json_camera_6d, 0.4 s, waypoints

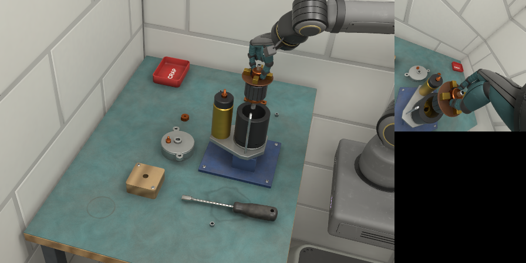R 140 -137 1107, -4 75 66, -50 -59 63, 11, tips 13 23 104, 13 56 105, 5 38 53. Base. Camera 901, 4 -75 -66
{"arm": {"position": [0.140, -0.137, 1.107], "rotation": [-0.862, 0.305, -0.405, -0.505, -0.586, 0.634], "gripper": 0.011, "thumb": [0.013, 0.023, 0.104], "index": [0.013, 0.056, 0.105], "middle": [0.005, 0.038, 0.053]}, "base": [0.000, 0.000, 0.000]}

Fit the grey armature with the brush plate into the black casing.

{"arm": {"position": [0.143, -0.134, 1.111], "rotation": [-0.867, 0.304, -0.396, -0.498, -0.584, 0.641], "gripper": 0.000, "thumb": [0.019, 0.062, 0.083], "index": [0.020, 0.018, 0.083], "middle": [0.005, 0.038, 0.053]}, "base": [0.000, 0.000, 0.000]}
